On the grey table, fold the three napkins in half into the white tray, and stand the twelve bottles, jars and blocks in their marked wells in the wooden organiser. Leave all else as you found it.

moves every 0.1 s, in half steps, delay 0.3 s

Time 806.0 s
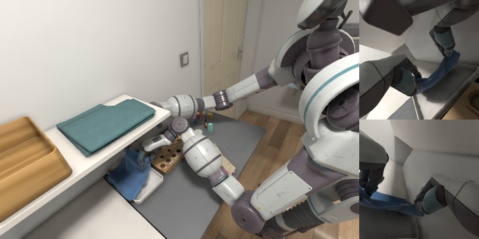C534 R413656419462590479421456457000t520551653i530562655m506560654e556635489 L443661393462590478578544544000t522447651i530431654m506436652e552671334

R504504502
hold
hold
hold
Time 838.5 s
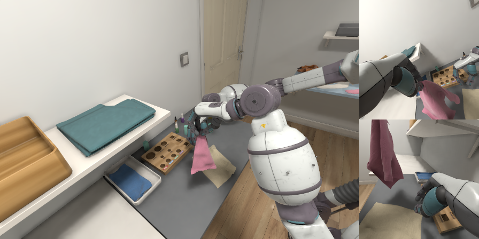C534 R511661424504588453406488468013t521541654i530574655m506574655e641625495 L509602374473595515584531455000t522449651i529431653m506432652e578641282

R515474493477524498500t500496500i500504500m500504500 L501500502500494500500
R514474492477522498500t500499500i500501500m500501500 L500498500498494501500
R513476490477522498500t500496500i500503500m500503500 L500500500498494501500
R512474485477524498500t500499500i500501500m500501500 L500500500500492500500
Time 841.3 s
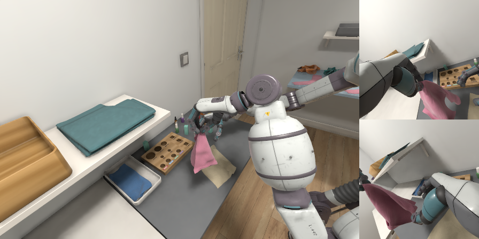C534 R519638409467536413406501535058t521520653i530598655m506599655e666645488 L509597374469595510590532472000t522449651i529431653m506432652e574639288

R488516500483488503500t500502500i500497500m500498500 L500464500502500503500
R488516500482486504500i500499500m500499500 L500466500
R487514498483486506500t500504500i500497500m500497500 L500464500500500504500
R489516497484486505500t500502500i500498500 L500464500
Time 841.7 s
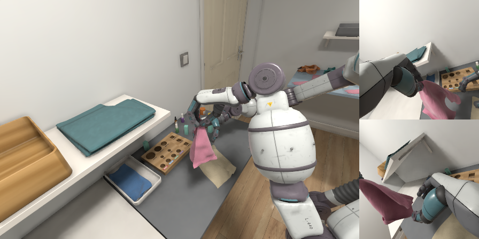C534 R517641408475525406403501526049t522524653i530593654m506595654e663642491 L509590374467594510590534472000t522449651i529431653m506432652e570635290

R489514497484488505500t500502500i500498500m500499500 L502466499
R492510498486490504500t500507499i500495499m500497499 L502470499501500502500
R494506499490494504500t500499500i499500500m500499500 L500482500
R497502499t500505500i500497500m500498500
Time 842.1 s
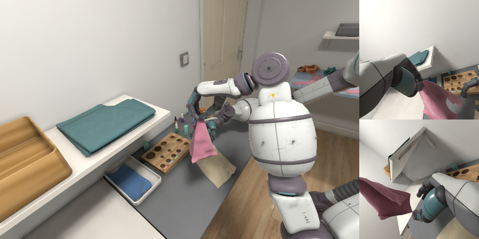C534 R515643408484513402401500516046t522526653i530591655m506593654e661649481 L510582374465593510589536472000t522449651i529431653m506432652e566631292

Rt500497501i500502501
hold
hold
Rt500498500 L500500500
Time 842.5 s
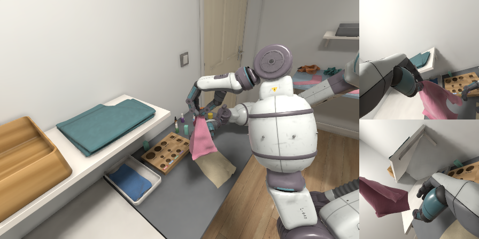C534 R514644408487508401401499513040t522529653i530589655m506591654e660653477 L509580374465593511589537472000t522449651i529431653m506432652e565630293

hold
hold
hold
hold
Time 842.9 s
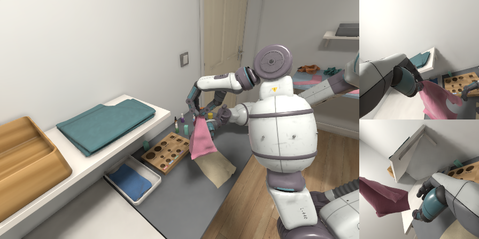C534 R514644408487508401401499513044t521526654i530590655m506590654e660652477 L509580374465593511589537472000t522449651i529431653m506432652e565630293

hold
R505500492500502500500
R510498486498506501500
R513498480499510503500e522502505
R516496476500514504500e526502508
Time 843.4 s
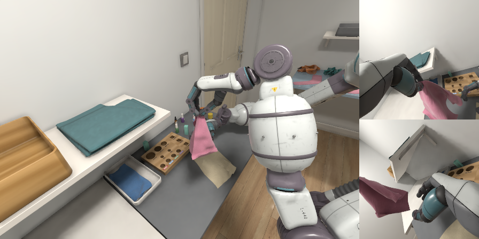C534 R515644407486508401401499514044t521526654i530590655m506590654e660653477 L509580374465593511589537472000t522449651i529431653m506432652e565630293

R518496475499516506500e528504506
R515500472498516504500t500501500i500499500e525504506
R511496472498516504500e516496511
R510496470499516506500e511494510
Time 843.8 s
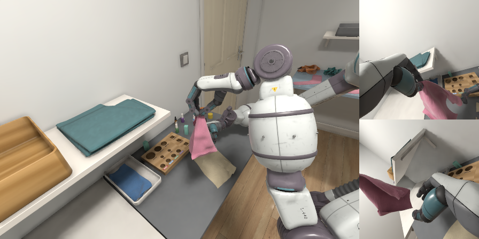C534 R518644402477508403403497523044t521526654i530590655m506590654e665653478 L510580374465593511589537472000t522449651i529431653m506432652e565630293

R509496469499516506500e517520478 L500500500
R504496469499516506500e525550438
R501498471498514504500e525562414
R496498474498512504500e520556415
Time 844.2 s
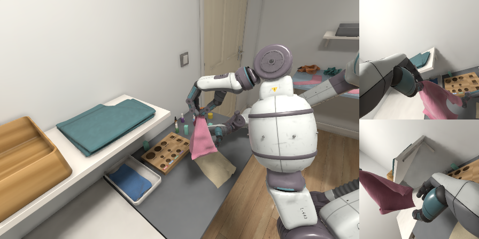C534 R519643397465505406406494534043t521526654i530589655m506590654e669654478 L509580374465593511589537472000t522449651i529431653m506432652e565630293

R492500476499510503500e508544425
R488500477
R487500475500504500500
R487498475500504500500
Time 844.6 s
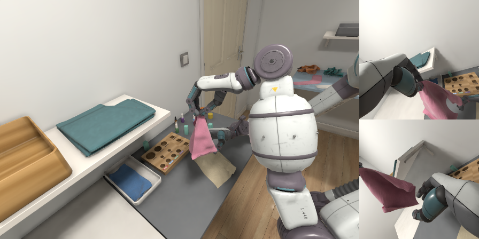C534 R518642391457503410410492543043t521526654i530589655m506590654e673665462 L510580374465593511589537472000t522449651i529431653m506432652e565630293

R488502472500504500500
R485498476
R483500480
R482500485
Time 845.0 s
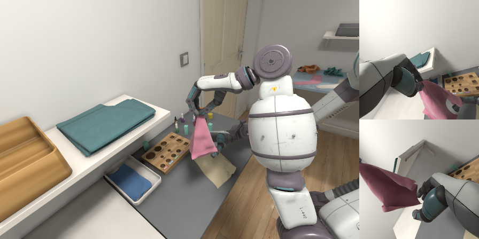C534 R515642386455503411411492545043t521526654i530589655m506590654e671670451 L510580374465593511589537472000t522449651i529431653m506432652e565630293

R484500489
R489500493
hold
hold
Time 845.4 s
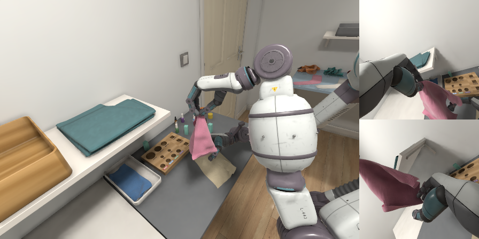C534 R512642383454503411411492545043t521526654i530589655m506590654e668671446 L509580374465593511589537472000t522449651i529431653m506432652e565630293

R500500500
hold
hold
hold
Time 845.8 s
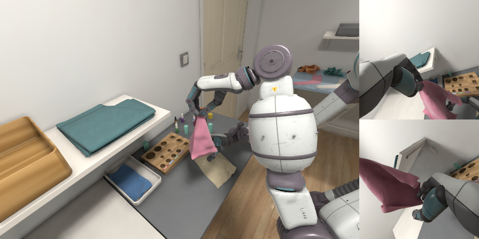C534 R511642382454503411411492545043t521526654i530589655m506590654e667671446 L510580374465593511589537472000t522449651i529431653m506432652e565630293

hold
R498500501t500503500i500497500m500499501
Rt500505500i500495500m500496501
R497500502t500505500i500495500m500495500
R497500502t500505500i500495500m500494500
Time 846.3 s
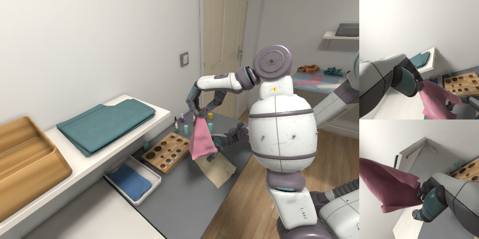C534 R511642382454503411411492545042t521527654i530589655m506590654e667671446 L510580374465593511589537472000t522449651i529431653m506432652e565630293

R497500502t500501499i500498499m500499499
R497500502t500505499i500496499m500498499
Rt500501500i500498500m500498500
R497500502t500503500i500496500m500496500
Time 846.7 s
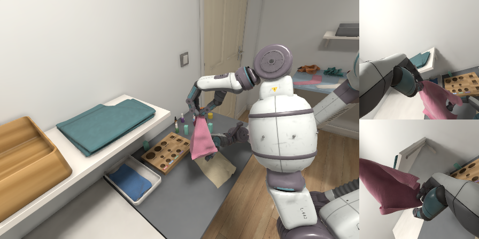C534 R510642382454503411411492545031t522533654i530583655m506584655e666671446 L510580374465593511589537472000t522449651i529431653m506432652e565630293

R497500502t500503500i500496500m500496500
R497500502t500504500i500495500m500495500
R497500502i500496500m500496500
R497500502t499503500i500496500m500495500
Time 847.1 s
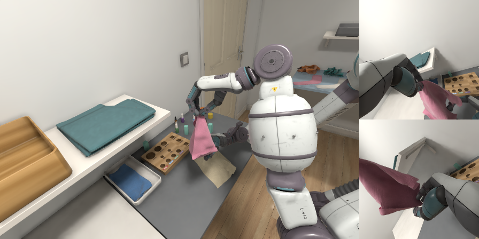C534 R510642383454503411411492545023t522536653i530578654m506581654e666670447 L510580374465593511589537472000t522449651i529431653m506432652e565630293

R497498502t499504500i500495500m500495500
R497500502m500495500
R496500500t500504500i500495500m500495500
R496500500t500504500i500495500m500495500
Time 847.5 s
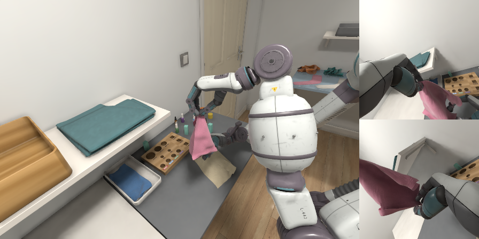C534 R509642383454503411411492545013t521540653i530573655m506575654e665670447 L510580374465593511589537472000t522449651i529431653m506432652e565630293

Rt500504500i500495500m500495500
Rt500504500i500495500m500495500
Rt500504500i500495500m500495500
Rt500504500i500495499m500495500
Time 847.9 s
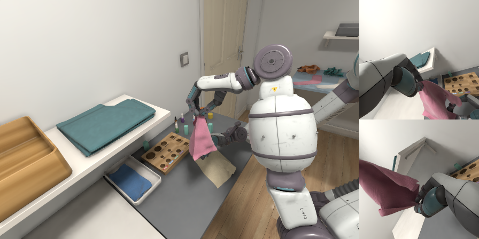C534 R508642383454503411411492545003t521545653i530567655m506569655e664670447 L510580374465593511589537472000t522449651i529431653m506432652e565630293

Rt500505500i500495499m500495500
Rt500507500
Rt501506498i500494498m500499499
Rt502514495i499489496m500495498
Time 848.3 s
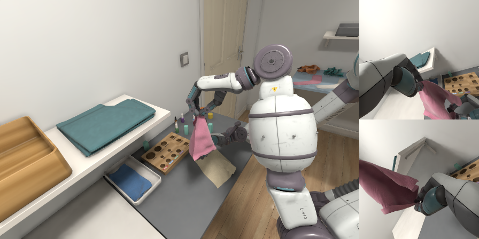C534 R508642383454503411411492545000t521547654i530565655m506562655e664670447 L510580374465593511589537472000t522449651i529431653m506432652e565630293

Rt502520493i499485495m500493497
Ri499485494
Rt502520493
Rm501495497
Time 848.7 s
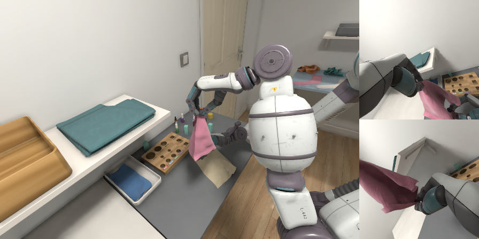C534 R508642383454503411411492545000t521548654i530563655m505560654e664670447 L510580374465593511589537472000t522449651i529431653m506432652e565630293

hold
hold
hold
hold
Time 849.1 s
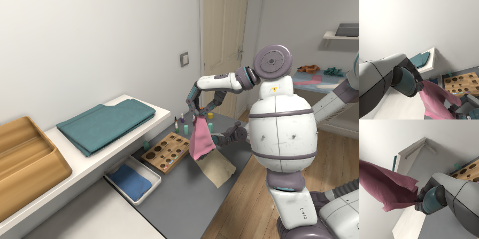C534 R508642383454503411411492545000t520548654i530561654m505560654e664670447 L510580374465593511589537472000t522449651i529431653m506432652e565630293

hold
hold
hold
hold
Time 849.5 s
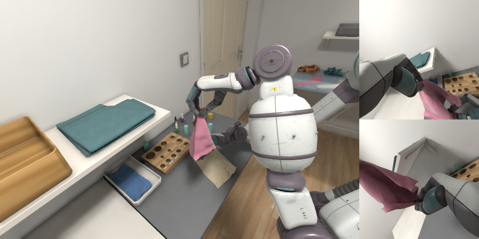C534 R508642383454503411411492545000t520548654i530561654m505560654e664670447 L510580374465593511589537472000t522449651i529431653m506432652e565630293

hold
hold
hold
R502496503505498497500 L494504490503500501500
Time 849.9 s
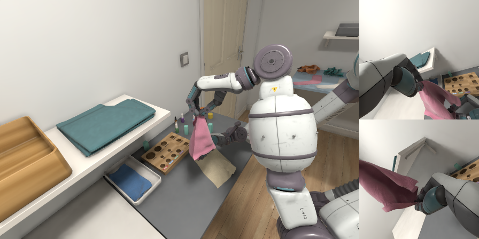C534 R508642383454503411411492545000t520548654i530561654m505560654e664670447 L510580374465593511589537472000t522449651i529431653m506432652e565630293

R505494509510496496500 L486508478504502500500
R506488510516492495500 L478512464505504497500
R506486510519490493500 L472514459507506496500
R507482512521490492500 L468518456509506495500
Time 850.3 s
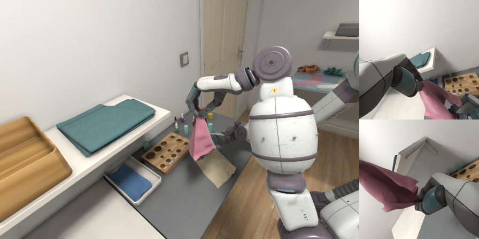C534 R509641384455507411411491544000t520548654i530561654m505560654e664669448 L508580372465593512589537472000t522449651i529431653m506432652e567631291

R507482512523488491500 L468520456510506496500
R506478510524488490500 L471522457510506496500
R504476510525488491500 L473524456511504495500
R501478506524488492500 L473524460510504494500
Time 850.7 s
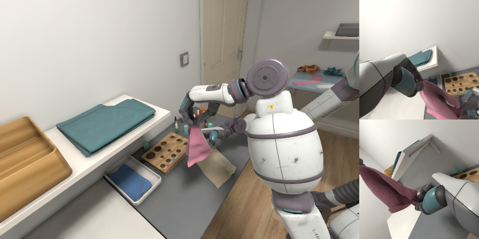C534 R511639386463522410407491536000t520548654i530561654m505560654e661665457 L502584363469593519589536470000t522449651i529431653m506432652e571635284

R500476504524488492500 L475524464509506495500
R500476500525486494500 L475526464512508493500
R497474499525486499500 L477528463514508489500
R496474498524486501500 L477528463516508488500
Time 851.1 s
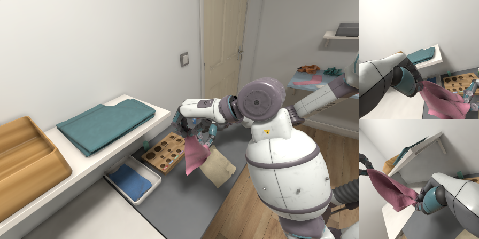C534 R512634388472540413404491527000t520548654i530561654m505560654e653658466 L497589355473593527589534469000t522449651i529431653m506432652e576639278

R496472498524486501500 L477528463516510488500
R496470498524486501500 L476532465516510488500
R495468496525488503500 L477532467515510486500
R496470493525488503500 L480534468517508485500
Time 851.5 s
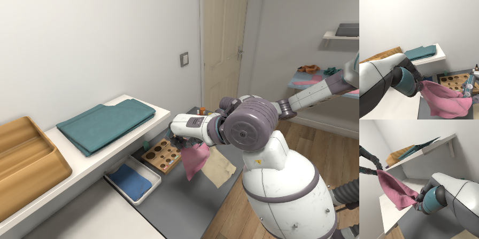C534 R511630388480555419402487515000t520548654i530561654m505560654e645649473 L492595348483591538589530467000t522449651i529431653m506432652e581642274

R496468493524486501500 L481534469517508485500t501490497
R496468493524486501500 L484536477516510488500
R494466494524486501500 L486536481516510488500
R493468493524486501500 L489540486515508486500m500501500
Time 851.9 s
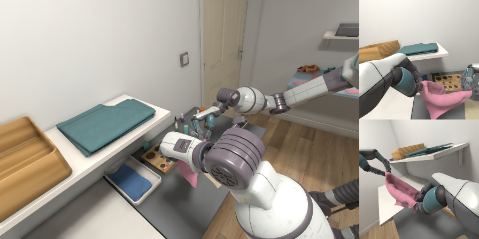C534 R511624387486569429401483503000t519548654i530561654m505560654e636640477 L489602341496587550590525464000t522449651i529431653m506432652e585645272

R495466491524486504500 L492540491515508486500
R495468491523486507500 L497542495517508485500
R495466489522486510500 L498544497518506484500i500509497
R494466487521486511500 L501546497518506484500
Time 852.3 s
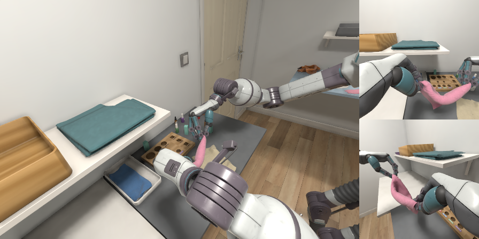C534 R510617386491580441402482490000t519548654i530561654m505560654e626631479 L487610339507580559589521460000t522448651i529431654m506433652e587648273

R493466485521484511500 L501546497518506484500
R492466484521484511500 L502548499518506484500m500501500
R491464482521486511500 L503552501517506485500
R490466480521486511500 L507556503517506485500
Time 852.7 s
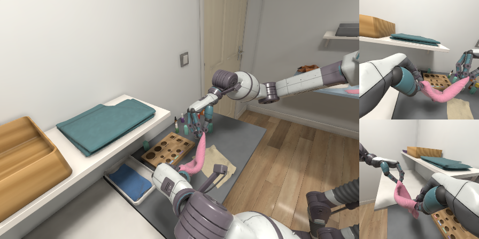C534 R509611384490588453405477477000t519549654i530560654m505560654e619623479 L487619338519570569590516458000t522449651i530431654m506433652e591652276

R490464480521486511500 L507552503518504484500t501490497
R490468480520486509500 L509550506517504485500
R491470482517488508500e471460495 L510546508516504488500i500510497
R494476487514490508500 L509536506511504491500t501490496
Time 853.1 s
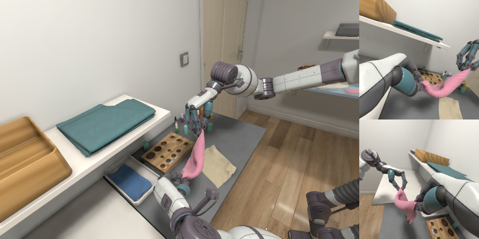C534 R507604380487593466410474464000t519549654i530560654m505560654e611615478 L489629339530557576589512457000t522448651i530431654m506434652e595656279

R496482490509492506500 L507528507507504493500t501489496m500501500
R497492495504496502500 L503514505
L501506502502500499500
hold
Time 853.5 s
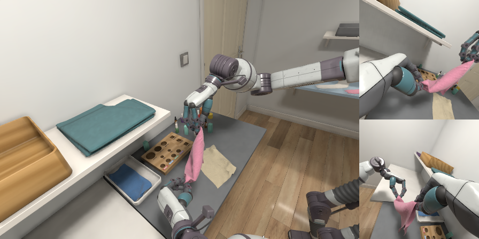C534 R505599377484595475415474454000t519549654i530560654m505561654e606608476 L491637341536548580589509455000t522448652i530431654m506434652e598658282

hold
hold
hold
R500498500501498502500 L499502498502500496500t501490497
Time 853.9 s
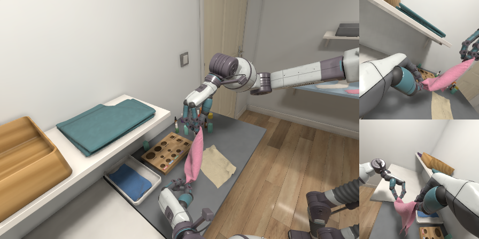C534 R505598377484596475415474454000t519549654i530560654m505561654e605607476 L491638341536547580589509455000t522448652i530431654m506435652e598659282

R501496497504498502500 L499504494506502494500t500497499i499505498m500497501
R500494496504496502500 L499508491511502491500t500505501i499499500m500494502
R499492494504494502500 L500510488514502489500t500507501i500498500
R499492494507494503500 L500514488513502487500t500511501i500494500m500493501
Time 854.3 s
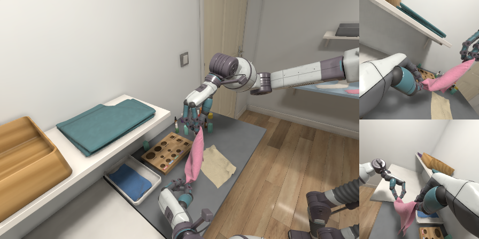C534 R505598377484596476416474453000t518549654i530560654m505561654e605607476 L491638341538545581589508454000t522448652i530431654m506434652e598659282

R499492494507494503500 L500510488513504487500t500505501i500497501m500498501e497502514
R499492494505494504500 L500510488514504489500t500505500i500496500m500496500
R500492496505494504500 L498512489514502489500t500502500i500498500
R500490496505492504500 L498510489513502487500t500505500i500495500m500494500
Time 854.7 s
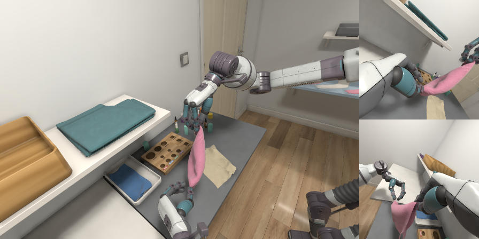C534 R505596376482596479419474448000t518549654i530560654m505561654e603605475 L491640338542533584588505454011t521458653i530426654m506427654e598659284

R499492494507492503500 L500512488515502486500t500501500i500498500m500498500
R499492494506494501500 L500512488515502486500t500504500i500496500m500496500
R499492494504494502500 L500512488513504487500t500502500i500498500m500498500
R500494496504496502500 L500508493511504491500t500505500i500495500m500495500
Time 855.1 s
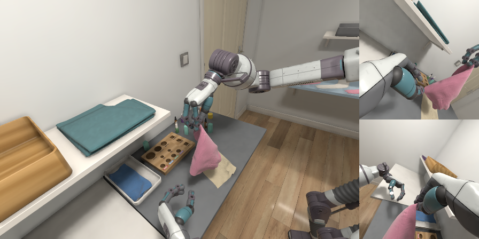C534 R504595375481596482422474443000t518549653i530560654m505561654e602603475 L491641336546520586588502452019t521461653i530423655m506422654e598659286

R499498498504496502500 L500506496507502496500t500505500i500495500m500495500
R500498500 L501502497503500498500
hold
hold
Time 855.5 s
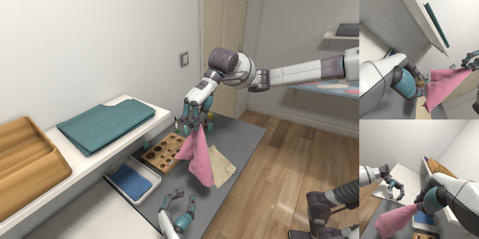C534 R504593374480597484424474440000t518549653i530560654m505561654e601602474 L491643334549509587587500451028t521466653i530418654m506418654e597659287

hold
hold
hold
hold
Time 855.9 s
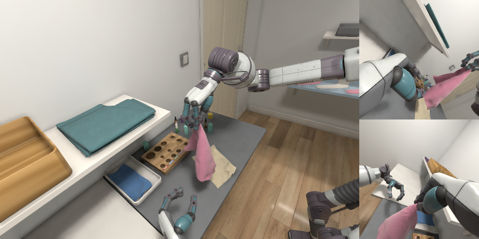C534 R504593374480597484425474439000t518549653i530560654m505561654e601601474 L491643334549509587587500451032t521468653i530416654m506416654e598659287

hold
hold
hold
hold
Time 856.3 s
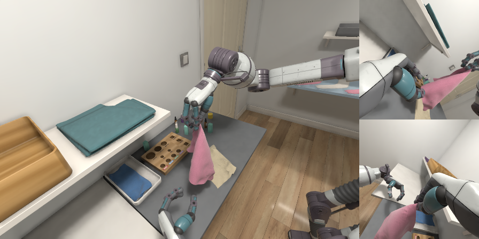C534 R504593374480597484425474439000t518549653i530560654m505561654e601601474 L491643334549509587587500451032t521468653i530416654m506416654e598659287

hold
hold
hold
hold
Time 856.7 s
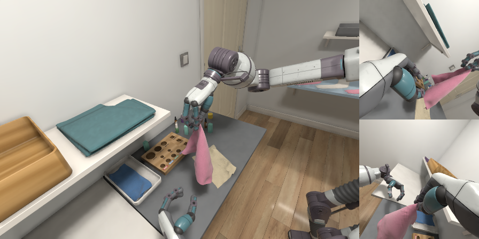C534 R504593374480597484425474439000t518549653i530560654m505561654e601601474 L491643334549509587587500451032t521468653i530416654m506416654e598659287

hold
hold
hold
hold
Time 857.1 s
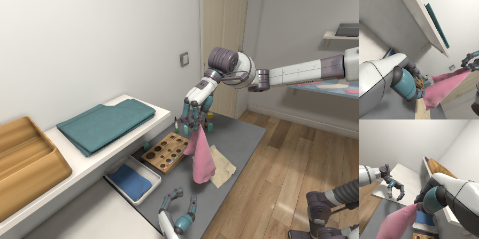C534 R504593374480597484425474439000t518549653i530560654m505561654e601601474 L491643334549509587587500451032t521468653i530416654m506416654e598659287

hold
hold
hold
hold
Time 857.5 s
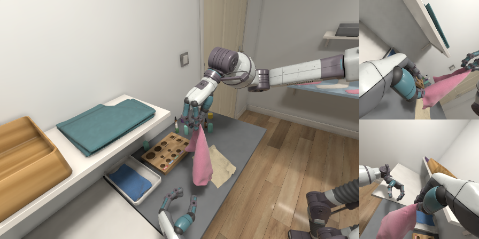C534 R504593374480597484425474439000t518549653i530560654m505561654e601601474 L491643334549509587587500451032t521468653i530416654m506416654e598659287

hold
hold
hold
hold
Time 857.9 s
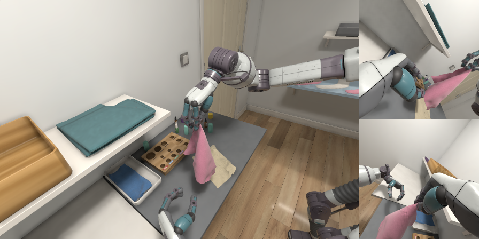C534 R504593374480597484425474439000t518549653i530560654m505561654e601601474 L491643334549509587587500451032t521468653i530416654m506416654e598659287

hold
hold
hold
hold
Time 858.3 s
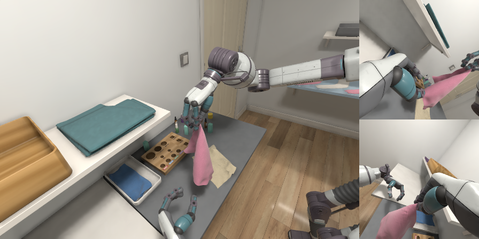C534 R504593374480597484425474439000t518549653i530560654m505561654e601601474 L491643334549509587587500451032t521468653i530416654m506416654e598659287

hold
hold
hold
hold
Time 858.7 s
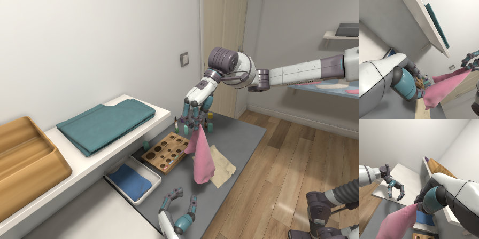C534 R504593374480597484425474439000t518549653i530560654m505561654e601601474 L491643334549509587587500451032t521468653i530416654m506416654e598659287

hold
hold
hold
hold
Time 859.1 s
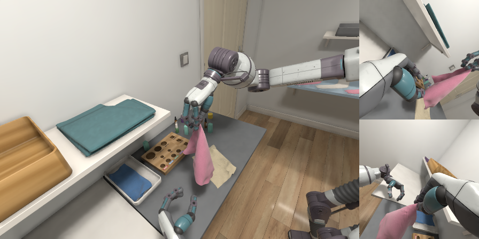C534 R504593374480597484425474439000t518549653i530560654m505561654e601601474 L491643334549509587587500451032t521468653i530416654m506416654e598659287

hold
hold
hold
hold
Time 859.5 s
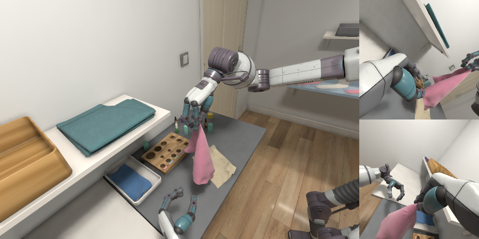C534 R504593374480597484425474439000t518549653i530560654m505561654e601601474 L491643334549509587587500451032t521468653i530416654m506416654e598659287

hold
hold
hold
hold
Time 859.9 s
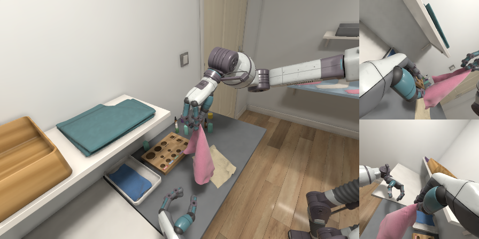C534 R504593374480597484425474439000t518549653i530560654m505561654e601601474 L491643334549509587587500451032t521468653i530416654m506416654e598659287

hold
hold
hold
hold
